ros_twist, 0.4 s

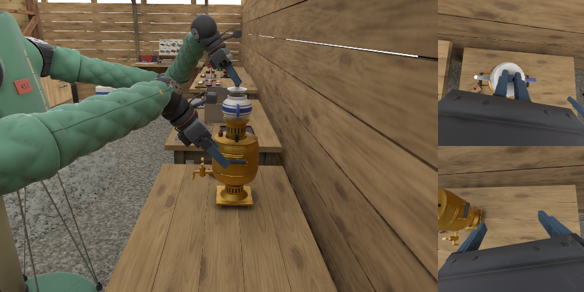R 723 -304 325, 64 7 -76, 11 -99 0, 110. L 828 15 464, 55 -17 -82, -29 -96 0, 14. Base. Camera 626 -1047 628, 12 93 -35, 99 -13 1

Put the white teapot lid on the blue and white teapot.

right_twist: {linear: {x: -0.001, y: 0.002, z: 0.001}, angular: {x: 0.00, y: 0.00, z: 0.00}}
right_gripper: {position: 0.110}
left_twist: {linear: {x: 0.003, y: -0.003, z: -0.007}, angular: {x: 0.00, y: 0.00, z: 0.00}}
left_gripper: {position: 0.000}
cmd_vel: {linear: {x: 0.000, y: 0.000}, angular: {z: 0.000}}
